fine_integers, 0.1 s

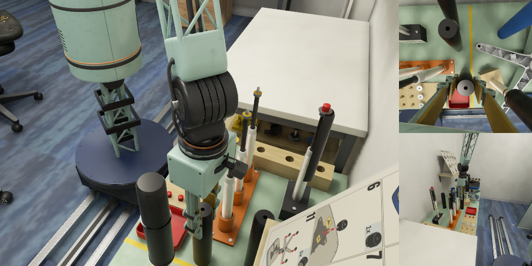R -11 -838 181, 0 0 -100, -87 -49 0, 48. Base. Camera -213 -1197 799, 36 67 -65, 88 -48 0
-1057,-83778,18093,-27066,15936,-18,4805,0,0,0

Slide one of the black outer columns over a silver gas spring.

-1057,-83779,18093,-27073,15938,-22,830,9,7,3
